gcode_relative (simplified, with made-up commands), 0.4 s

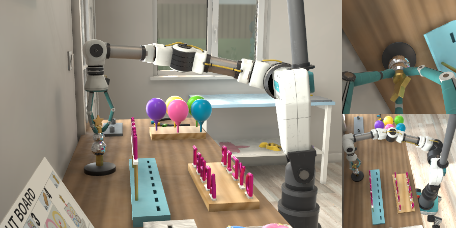R 737 -11 160, -1 0 -100, -75 66 1, 19, tips 0 -15 198, 15 7 199, -14 8 199. Base. Camera 283 1389 493, 13 -97 -19, -99 -13 0

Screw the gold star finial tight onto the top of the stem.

G91 G1 X-0.9 Y0.3 Z0.1 A-0.5 B0.0 C-12.8 S3.8
